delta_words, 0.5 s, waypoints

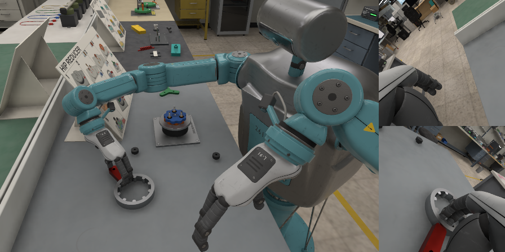R -185 540 514, 3 100 -3, 71 -4 -70, 67, tips 15 6 125, 24 87 125, 6 87 125. L 76 349 239, -1 100 0, 85 1 53, 96, tips 15 12 123, 21 -106 124, 4 -106 125. Base. Camera 1409, 2 58 81, 100 -3 0

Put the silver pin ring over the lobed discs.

R right 9 up 55 away 20 cw 3 close 15t501524498i499488500m500488499 L right 0
